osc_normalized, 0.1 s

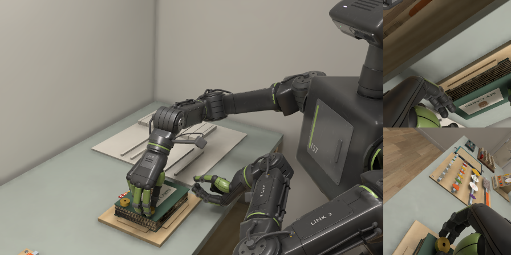R 493 -77 920, 1 4 -100, 60 80 4, 17, tips 15 31 125, 24 64 125, 6 63 125, -10 43 56, -22 41 51. L 359 -143 938, 82 -57 0, 6 10 99, 14, tips 15 -32 124, 24 -61 125, 6 -61 125, -10 -40 66, -22 -40 59. Base. Camera 567 738 1528, -18 -89 -42, -98 17 7

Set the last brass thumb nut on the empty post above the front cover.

[0.004, 0.004, -0.009, 0.000, 0.000, 0.000, 0.96, 0.000, 0.000, 0.000, 0.000, 0.000, 0.000, 0.000, 0.000, 0.000, 0.000, 0.000, 0.000, 0.000, 0.000, 0.000, 0.000, 0.000, 0.000, 0.000, 0.000, 0.000, 0.70, 0.000, 0.000, 0.000, 0.000, 0.000, 0.000, 0.000, 0.000, 0.000, 0.000, 0.000, 0.000, 0.000, 0.000, 0.000, 0.000, 0.000, 0.000]
